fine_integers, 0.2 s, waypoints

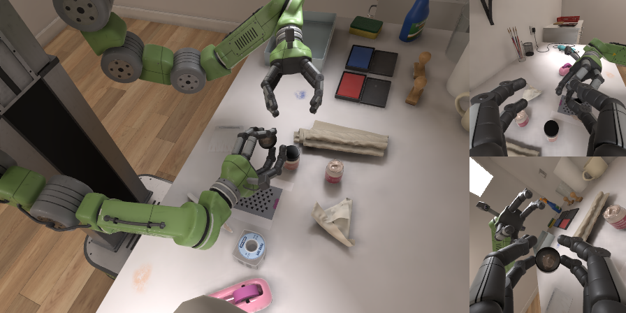R 537 112 154, 24 97 -8, 54 -20 -82, 30, tips 18 -23 147, 18 23 146, -18 26 147, -18 -27 147. L 567 178 211, 35 -87 -34, -93 -35 -7, 65, tips 18 41 147, 18 -41 146, -18 -41 146, -18 41 146. Camera 703 -299 736, -32 49 -81, 91 39 -12
53734,11172,15423,-16638,-3090,-6403,2952,1842,-2285,14676,1842,2267,14639,-1842,2640,14729,-1842,-2656,14711,56735,17827,21091,17500,-12833,12968,6539,1842,4077,14664,1842,-4062,14615,-1842,-4062,14615,-1842,4060,14615

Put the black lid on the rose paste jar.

55305,10523,16257,-15734,-1116,-5707,2968,1842,-2306,14681,1842,2336,14677,-1842,891,14180,-1842,-994,14215,56968,17266,20837,17496,-12833,12963,6558,1842,4085,14661,1842,-4095,14618,-1842,-4095,14618,-1842,4094,14617
